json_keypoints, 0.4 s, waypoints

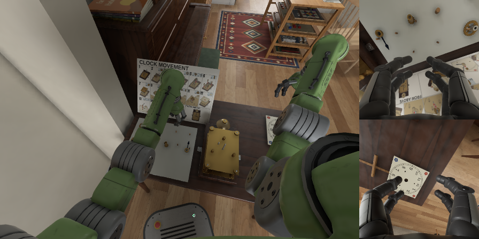R 462 -594 204, 0 0 -100, 100 0 0, 69, tips 18 -43 146, 18 43 147, -18 43 147, -18 -43 147. L 541 -85 105, 0 0 -100, 74 67 0, 29, tips 18 22 147, 18 -22 146, -18 -22 147, -18 22 147. Base. Camera 104 -18 744, 55 -12 -82, -21 -98 0
{"right": {"points": [461.6, -593.9, 324.2, 416.9, -593.6, 204.2, 506.3, -593.5, 204.2], "thumb": [18.0, -42.6, 146.3], "index": [18.4, 42.8, 146.6], "middle": [-18.4, 43.0, 146.7], "ring": [-18.4, -43.2, 146.9]}, "left": {"points": [541.4, -84.7, 224.9, 559.3, -68.2, 104.9, 523.2, -100.8, 104.9], "thumb": [18.3, 22.5, 146.8], "index": [18.4, -22.2, 146.4], "middle": [-18.4, -22.3, 146.8], "ring": [-18.4, 22.2, 146.6]}, "base": [0.0, 0.0, 0.000]}

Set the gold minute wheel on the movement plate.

{"right": {"points": [461.4, -594.1, 324.1, 417.0, -594.1, 204.1, 505.7, -594.1, 204.0], "index": [18.4, 43.0, 146.6], "middle": [-18.4, 43.0, 146.8], "ring": [-18.4, -43.7, 146.8]}, "left": {"points": [578.7, -1.0, 205.5, 578.7, 23.5, 85.4, 577.6, -25.8, 85.5], "thumb": [18.4, 22.3, 146.8], "index": [18.4, -22.1, 146.5], "middle": [-18.4, -22.0, 146.9], "ring": [-18.4, 20.9, 146.1]}, "base": [0.0, -0.4, 0.000]}
